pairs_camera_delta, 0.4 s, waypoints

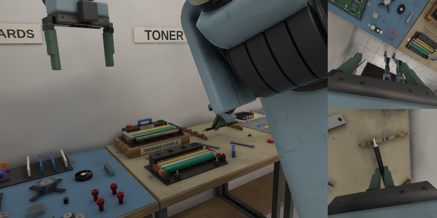R 255 87 1146, -25 71 66, -44 -69 57, 11. L -166 -98 491, 5 98 21, 69 -18 70, 110. Base. Camera 384, -5 -98 -21

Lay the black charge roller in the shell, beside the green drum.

R: position x=-4 y=-17 z=-12 rotation rx=+0.4 ry=-0.1 rz=+0.1 grip=-3 | L: position x=+0 y=+0 z=+0 | base forward=+0 left=+0 turn_left=+0.0
